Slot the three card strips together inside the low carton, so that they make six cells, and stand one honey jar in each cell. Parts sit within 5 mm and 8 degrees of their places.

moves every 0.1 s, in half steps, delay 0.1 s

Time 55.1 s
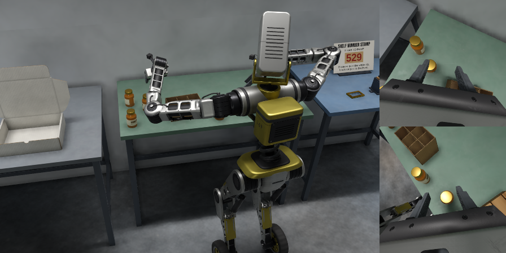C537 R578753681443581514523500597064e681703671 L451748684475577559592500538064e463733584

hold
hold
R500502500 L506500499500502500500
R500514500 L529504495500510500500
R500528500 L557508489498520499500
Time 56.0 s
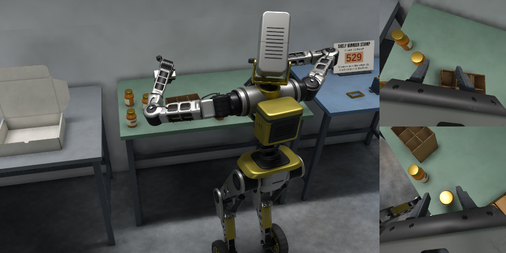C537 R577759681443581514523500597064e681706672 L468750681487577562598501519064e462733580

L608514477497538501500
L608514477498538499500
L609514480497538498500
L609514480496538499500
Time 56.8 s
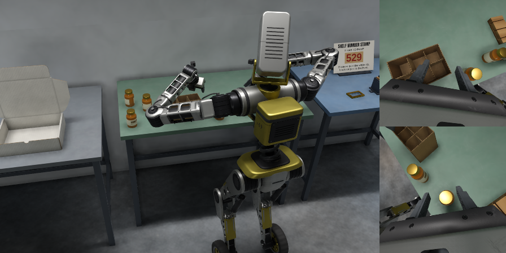C537 R577760681443581514523500597064e680706672 L514756671520579557594501465064e464738585

L605512478497536501500
L599512476496534499500
L580510480497528501500
L559508486498520499500
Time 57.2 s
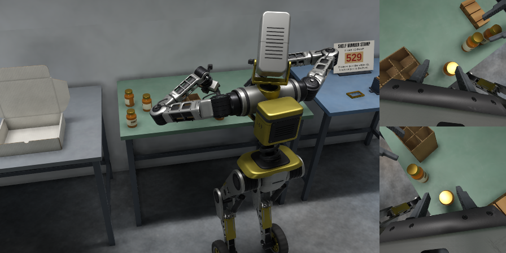C537 R577760681443581514523500597064e680706672 L537759667534581548581501441064e469743596

L533504493498512499500
L511502498
hold
hold
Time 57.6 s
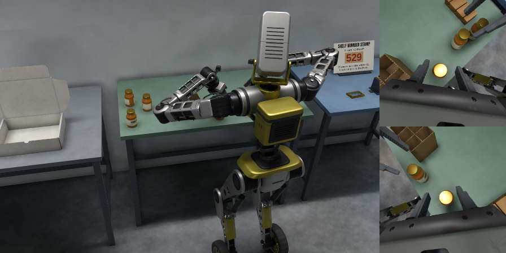C537 R577760681443581514523500597064e680706672 L545760665539581544575500433064e472745601

L500500500
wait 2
R502526501 L500524500
R502550501 L503548499503500499500
R503556499 L502556501
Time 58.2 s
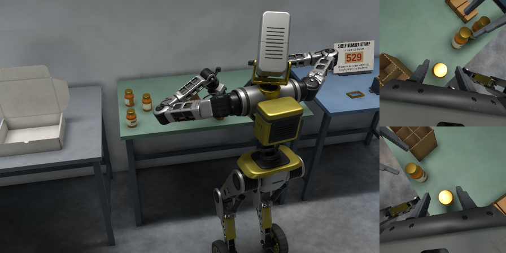C537 R577764681443581514523500597064e680707672 L545763665539581544575500434064e472746600

R503548499 L500548500
R503540499e498512503 L500540500
R500532500 L500530500
R500518500 L498518499
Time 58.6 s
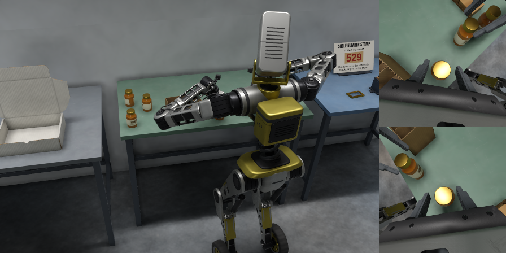C537 R578773681443581514523500597064e680712673 L546773665539581544575500433064e472751596

R500506500500498500500
hold
R500498500500500500467 L502498501500500500467
hold
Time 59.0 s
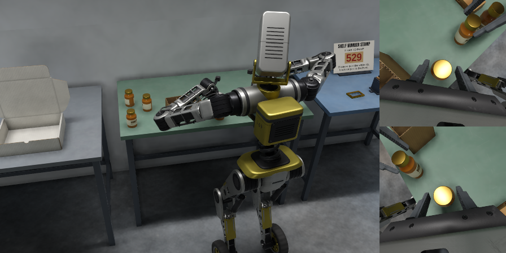C537 R578775681443581513522500597064e679713673 L545775665539581544575500434064e472751594

L500500500
hold
hold
hold
R500470500 L500470500
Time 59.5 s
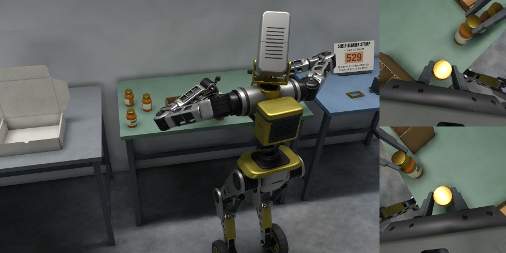C537 R578775681443581513523500597042e679713673 L545774665539580545575500434043e472751595

R497438501 L497438501
R494410501 L488412504500496500500
R488400500e496454495 L472406506500492500500e486450522
R466404497502496501500e471452507 L445418514503486499500
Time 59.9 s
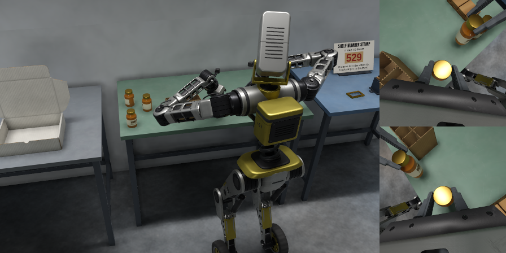C537 R577761681443581513523500597042e680708672 L544761665538581544576500435043e471747599

R441418492502494501500e444450521 L419438521503480499500
R414446489500494500500 L400466525500476500500
R398470488500492500500 L392484527500472500500
R392488487500490500500 L389496528500470500500
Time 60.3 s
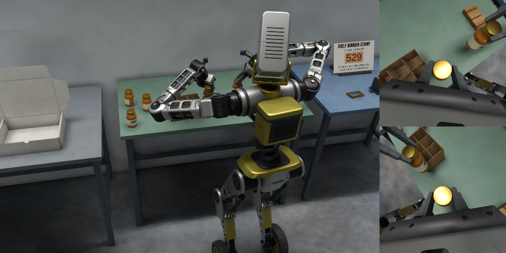C537 R563746679443581511519500598042e669698676 L525750670531581550585500447043e467738595

R392494487501490503500 L388498525502472501500
R392498487501490503500e392492515 L388498525502472501500
R392500487502492501500 L390498526502472501500
R392498487502492501500 L390498526500472500500
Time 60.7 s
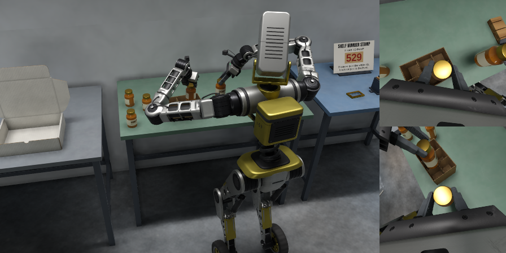C537 R539745676442581506511500599042e646695682 L501750675519581556594500467043e463735585

R396498487499492502500 L395498525500472500500
R414498489499492502500 L413496520502478501500
R437498495502494501500 L436496513502484501500
R468498498 L467496507502490501500
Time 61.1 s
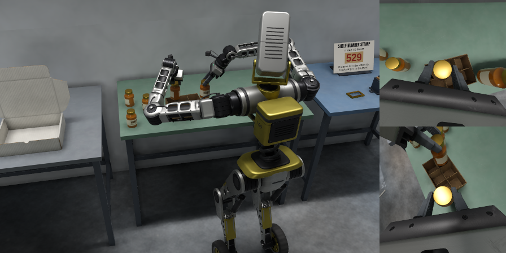C537 R519745673442581503505501600042e624697681 L480750680509580559599500484043e463734582

hold
hold
R502498501 L501500498
hold
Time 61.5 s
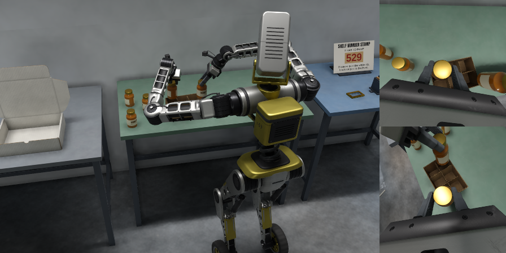C537 R516745673442581503505500600042e620697680 L478750681507580559599501487043e463733582

hold
hold
L499514497
L498532496498500499500
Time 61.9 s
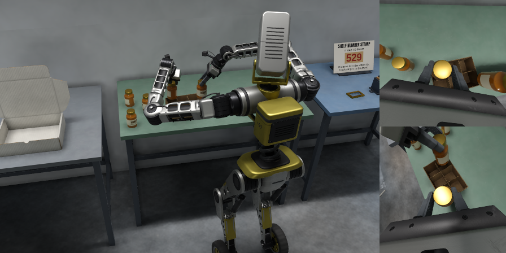C537 R516745673442581503505500600042e620697680 L478750680507580559599501487043e463734582

L499540497
L498540499
L501548498
L500558500
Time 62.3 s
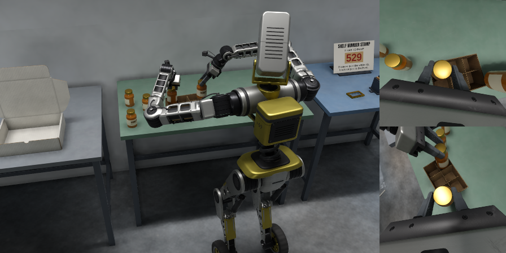C537 R516745673442581503505500600042e620697680 L477759680508581559599500487043e463735580

L501556498
L499544497
L499532497
L500522500
